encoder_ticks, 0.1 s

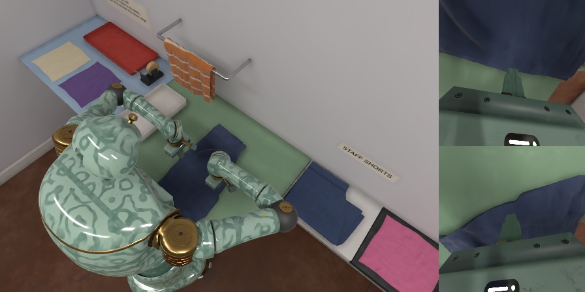R joints 85 39 -101 124 99 -94 26, 360 -128 68, 0 4 -100, -100 1 0, 0. L joints 78 33 -93 122 101 -104 32, 362 94 74, 2 -3 -100, -100 0 -2, 0. Torso joints 319. Base. Camera 34 -411 1129, 39 33 -86, 63 -77 -1
3015,2492,901,3459,3177,983,2346,0,2940,2424,993,3436,3194,869,2414,0,319,0,0,2048

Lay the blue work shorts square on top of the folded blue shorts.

3009,2479,897,3444,3172,982,2348,36,2935,2419,993,3416,3190,870,2394,40,319,0,0,2048
